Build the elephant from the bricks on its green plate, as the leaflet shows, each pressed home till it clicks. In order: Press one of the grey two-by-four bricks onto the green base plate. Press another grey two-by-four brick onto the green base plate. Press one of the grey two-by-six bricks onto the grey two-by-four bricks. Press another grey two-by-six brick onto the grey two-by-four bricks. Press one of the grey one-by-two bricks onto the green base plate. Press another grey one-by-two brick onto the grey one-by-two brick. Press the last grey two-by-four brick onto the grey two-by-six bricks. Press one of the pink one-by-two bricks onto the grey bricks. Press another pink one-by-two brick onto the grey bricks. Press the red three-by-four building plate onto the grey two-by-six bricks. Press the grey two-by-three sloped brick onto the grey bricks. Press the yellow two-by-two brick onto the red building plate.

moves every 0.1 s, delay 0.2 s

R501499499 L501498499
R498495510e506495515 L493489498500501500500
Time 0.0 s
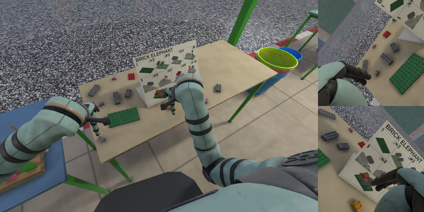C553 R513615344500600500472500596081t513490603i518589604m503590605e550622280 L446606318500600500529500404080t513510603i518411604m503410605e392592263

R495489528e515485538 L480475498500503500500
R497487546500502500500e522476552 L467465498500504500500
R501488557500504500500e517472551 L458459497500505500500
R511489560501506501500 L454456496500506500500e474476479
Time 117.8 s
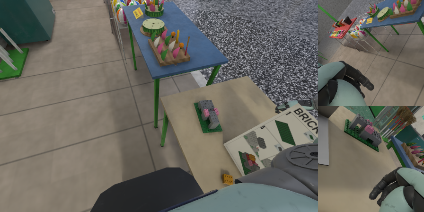C556 R652635329498600500418498557016t514516591i515554592m505537562e625550286 L384549277500600500499500400028t513489604i513433605m505463562e375540190

R513504487500511498500t500501500i500501500m499500500
R504501495t500503500i500501500m500500501
Rm500500501
Rt500501500i500499500
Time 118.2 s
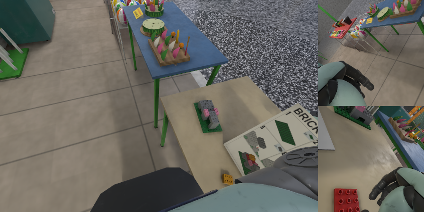C556 R659638323500600500430500572012t514521590i515553591m505537562e626550283 L384549277500600500499500400028t513489604i513433605m505463562e375540190

Rt500503498i500495498m500500498
R499498499t501501500i499500500m500500499
R499503499501500500500t500503499i500499499
R498513500t500500501i499502501m500500501
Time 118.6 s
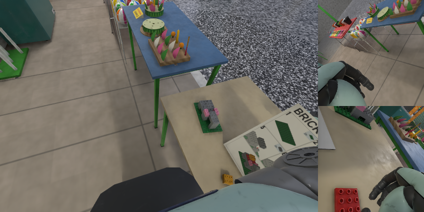C556 R659638323501600500430501572007t514524590i515552591m505536562e626550283 L384549277500600500499500400028t513489604i513433605m505463562e375540190

R498519500
R498521501500500501500
R499519500i500501500
R500515500
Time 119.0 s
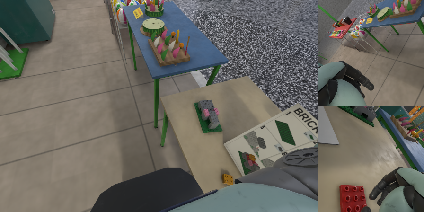C556 R658646323499600500430499572007t514525591i515553591m505536562e625558284 L384549277500600500499500400028t513489604i513433605m505463562e375540190

R500509499
R499503499
R499502499t500504501i500496501
hold
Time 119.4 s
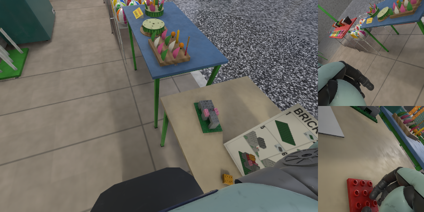C556 R658650323500600500430499572007t514525590i515553591m505536562e625564284 L384549277500600500499500400028t513489604i513433605m505463562e375540190

Ri500496501
Rt500502500i500496501
Rt500502500i500496501
Rt500497500i500496501
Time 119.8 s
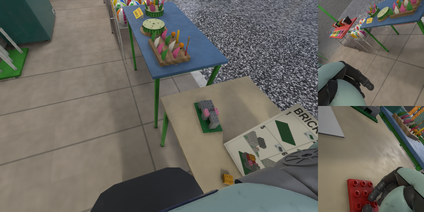C556 R658650323500600501430499572001t514529591i515549591m505536562e625564284 L384549277500600500499500400028t513489604i513433605m505463562e375540190

Rt500499500i500499500
Rt501502498i501498498m500500499
Rt501504498i501498498m500500497
Ri501497499
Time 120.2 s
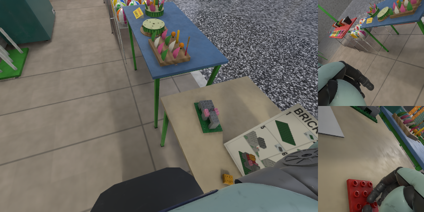C556 R658650324499600501430499572001t514528590i516546592m505536562e625564284 L384549277500600500499500400028t513489604i513433605m505463562e375540190

Rt500504499m500500497
Rm500500497
hold
hold
R489493501500489499500m500500497
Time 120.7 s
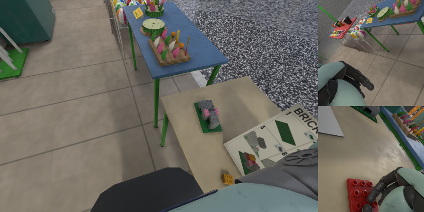C556 R658651324499600501430499572000t515529590i516547591m505537559e625564284 L384549277500600500499500400028t513489604i513433605m505463562e375540190

R478486504500478499500
R472483506500472500500i500496498
R467483507499468500500
R465484508499466500500
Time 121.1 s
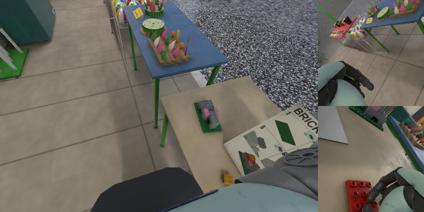C556 R653648325500600501420500560000t514529590i516547592m505537555e624559286 L384549277500600500499500400028t513489604i513433605m505463562e375540190

R465484508500465500500
R466485507500465500500e493484514
R466486507499466500500e492486514
R465487508499466500500e491487514
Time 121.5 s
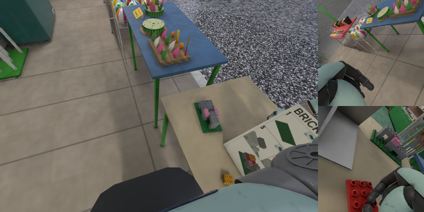C556 R637641329501600501400501507000t514529590i516546592m505537555e622549292 L384549277500600500499500400028t513489604i513433605m505463562e375540190

R465487508499466500500
R465488507499465500500
R465488507499465500500
R465488507499466500500
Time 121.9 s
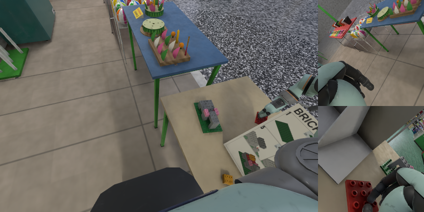C556 R622637332501600501410501457000t514529590i516546592m505537555e618544298 L384549277500600500499500400028t513489604i513433605m505463562e375540190

R465488508499466500500
R465489508499466500500
R466490508499466500500t500503499i500498499m500501499
R466490508499466500500t500500501i500500501m500500508
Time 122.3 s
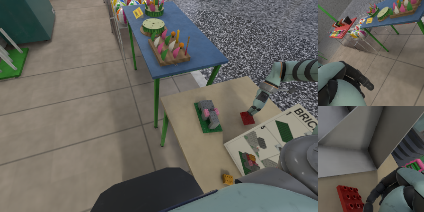C556 R609633336501600500438501421000t515532589i516544590m505536555e615541302 L384549277500600500499500400028t513489604i513433605m505463562e375540190

R466490507499466500500t500503501i500499501
R466490507499466500500t500503501i500499501e478492519
R466491507499467500500t500504500e476492519
R466494507499467500500t500501499i500498499e473494520
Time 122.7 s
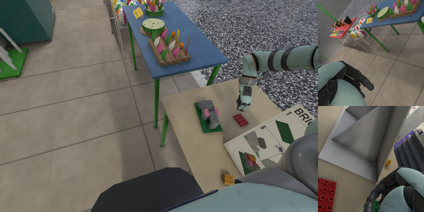C556 R594629340501600500486500401000t515533590i516544591m505536560e608539310 L384549277500600500499500400028t513489604i513433605m505463562e375540190

R472497506500472500500t500502498i500497498m500500498
R486498503500486500500m500500497
R497499500
Rt501502499m500500497
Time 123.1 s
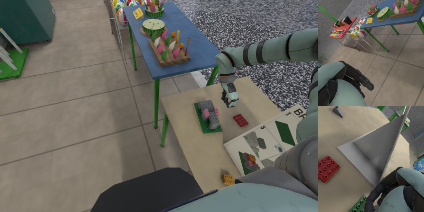C556 R580627343501600499534499406000t514534590i516543591m505536562e597537318 L384550277500600500499500400028t513489604i513433605m505463562e376540190

R501499499500500500500
R508498498500506500500t500501499i500499499m500500499
R520498495500515500500t500497500i499504500m500500502
R531503492501523501500t500492501i499509500m500500504
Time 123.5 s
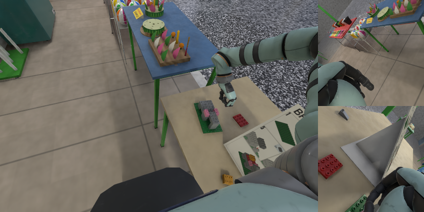C556 R579627344501600499536499407000t515534590i516543591m506536558e597537318 L384549277500600500499500400028t513489604i513433605m505463562e375540190

R540509490501529501500t500491502i499510501
R543514490501531500500t500494500
R542517490501531500500
R536518492500527501500
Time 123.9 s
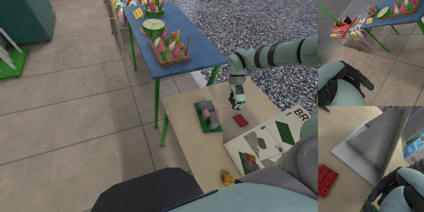C556 R594630340501600499499499400005t514527591i515552591m506536562e607540311 L384550277500600500499500400028t513489604i513433605m505463562e375540190

R528518494500521501500t500499500
R517512496501512500500
R506504497501504499500
hold
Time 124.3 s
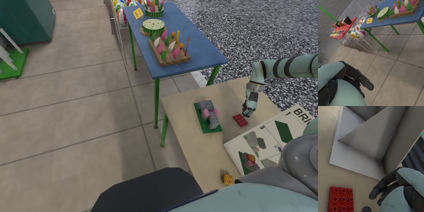C556 R608638337499600499463499407007t514525590i515554592m506536562e610546308 L384549277500600500499500400028t513489604i513433605m505463562e375540190

R499498499500500500500
R500498499
hold
R500505499
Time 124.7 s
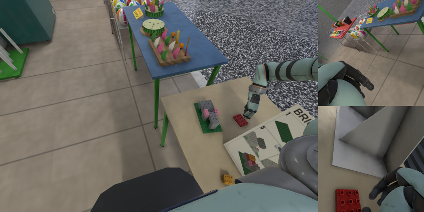C556 R608639337500600500461500408007t514525590i515554592m506536562e611546307 L384550277500600500499500400028t513489604i513433605m505463562e375540190

R499514499
R498519499
R498520499
R499518499501501500500
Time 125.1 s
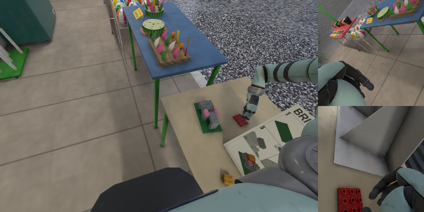C556 R608642337500600499461499408008t514525590i515554592m506536562e610549308 L384550277500600500499500400028t513489604i513433605m505463562e375540190

R500514499
R500508498
R500503498i499500500
Rt500504501i500496501
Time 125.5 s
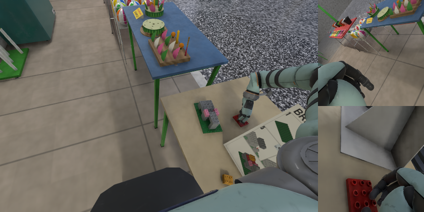C556 R608651337500600500460500408007t514525590i515553592m506536562e607555310 L384549277500600500499500400028t513489604i513433605m505463562e375540190

hold
Ri500496501
Rt500503500i500496501
Ri500496501
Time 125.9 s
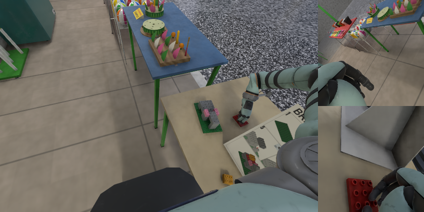C556 R608651337500600500460500408001t514528590i515549591m506536562e608556310 L384550277500600500499500400028t513489604i513433605m505463562e376540190

Rt500498500i500500501
Rt500501499i500499499
Rt501503498i501498498m500500497
hold
Ri501497499
Rm500500497
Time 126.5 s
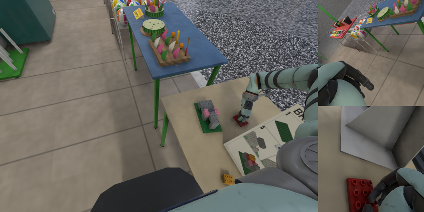C556 R608651337500600500460500408000t515529590i516547590m506537560e608556310 L384550277500600500499500400028t513489604i513433605m505463562e376540190

hold
Rm500500497
R496492501500494500500m500500497
R487476503500486500500
R477463505501479500500
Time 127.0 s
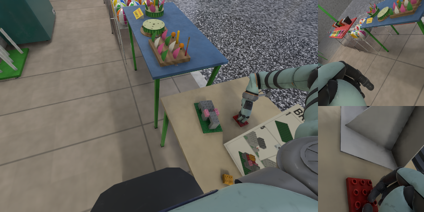C556 R607651337500600500461500408000t515529590i516547591m506537556e607555311 L384550277500600500499500400028t513489604i513433605m505463562e376540190

R468458506501473500500
R463458506500469499500e488470509
R463460507499468499500e483471511
R463470508499469500500
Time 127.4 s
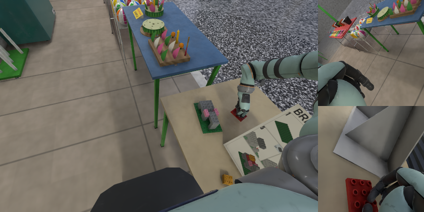C556 R598638339500600501489501401000t515529590i516547591m506537555e606544311 L384549277500600500499500400028t513489604i513433605m505463562e375540190

R463485508499469500500
R464497508500469499500
R464501508500469500500
R466505507500471500500
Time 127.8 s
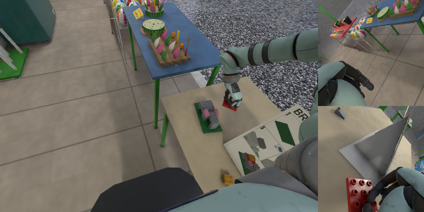C556 R580626343500600500542500409000t515529590i516547591m506537555e596535319 L384550277500600500499500400028t513489604i513433605m505463562e375540190

R471509505500474500500
R480511503500482500500
R492512501
R500509500
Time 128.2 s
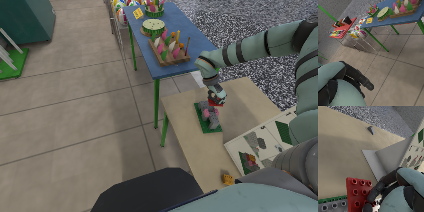C556 R567629346501600500573500432000t515529590i516546591m506537555e586536324 L384550277500600500499500400028t513489604i513433605m505463562e376540190

hold
hold
hold
R500499499500499500500
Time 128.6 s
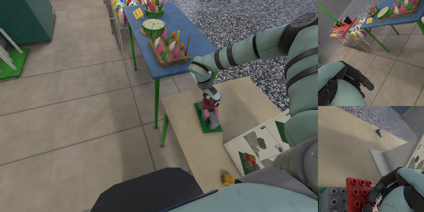C556 R565633347501600500577500437000t515529590i516547591m506537555e583538326 L384550277500600500499500400028t513489604i513433605m505463562e375540189

R499500499500497499500
R499501500500496498500
R499505500500498498500
R500509499
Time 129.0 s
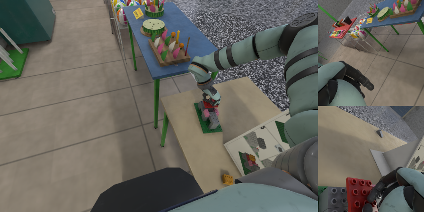C556 R565633347501600500579499438000t515529590i516547591m506537555e583539326 L384550277500600500499500400028t513489604i513433605m505463562e376540190

R501509498
R501507499
R500505498
R500504497
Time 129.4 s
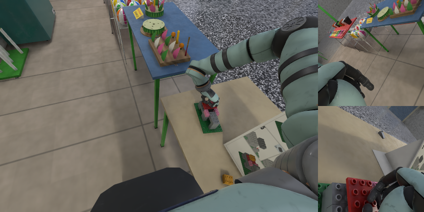C556 R564637347503600500580498440000t515529590i516547591m506537555e581542327 L384550277500600500499500400028t513489604i513433605m505463562e376540189

R501502498
hold
hold
R502499501
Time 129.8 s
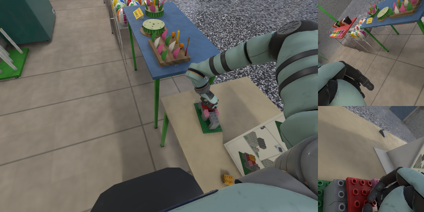C556 R564639347503600500580498440000t515529590i516547591m506537555e581543327 L384550277500600500499500400028t513489604i513433605m505463562e376540190

R501499501
R499499499
hold
R501501499
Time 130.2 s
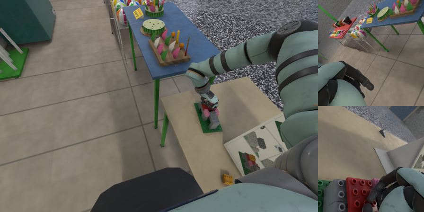C556 R564639347503600500580498440000t515529590i516547591m506537555e581543327 L384550277500600500499500400028t513489604i513433605m505463562e376540190

R501504499
R501508499
R501511499
R502513499
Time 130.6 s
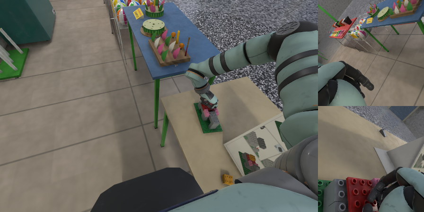C556 R564639347503600501580498440000t515529589i516547590m506537555e581543328 L384550277500600500499500400028t513489604i513433605m505463562e376540190

R502516499
R502518499
hold
R502501502500500500500
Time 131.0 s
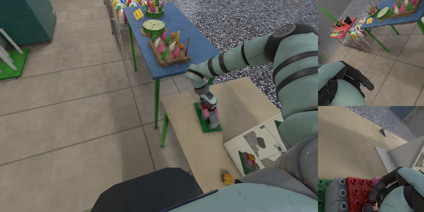C556 R565640348503600501580498439000t515529588i517547589m506537555e580545329 L384550278500600500499500400028t513489604i513433605m505463562e376540191

L503498503
hold
hold
hold
